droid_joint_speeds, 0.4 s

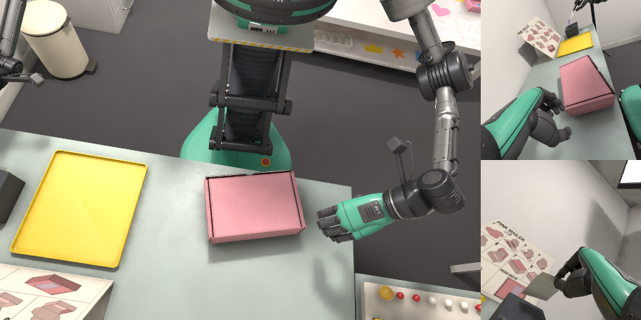R joints -51 70 21 79 63 52 17, 425 -626 935, 91 -8 -42, 42 -3 91, 0, tips 15 40 124, 17 50 125, 6 46 62, -10 43 56, -22 42 51. L joints 42 45 -34 91 86 -78 -38, 491 189 894, -16 -7 -99, -41 91 0, 34, tips 15 -22 124, 21 -71 125, 4 -71 125, -12 -72 122, -28 -74 109. Torso joints 279. Base. Camera 680 -75 1524, -43 7 -90, -6 99 10

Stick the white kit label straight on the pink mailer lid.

[0.04, -0.39, 0.18, 0.63, -0.18, -0.41, -0.28, 1.00, 0.000, 0.000, 0.000, 0.000, 0.000, 0.000, 0.000, 0.000, 0.000, 0.000, 0.000, 0.000, 0.000, 0.000, 0.000, 0.00, -0.01, 0.00, -0.01, 0.00, 0.00, -0.01, 0.64, 0.000, 0.000, 0.000, 0.000, 0.000, 0.000, 0.000, 0.000, 0.000, 0.000, 0.000, 0.000, 0.000, 0.000, 0.000, 0.001, 0.000, 0.000, 0.000]
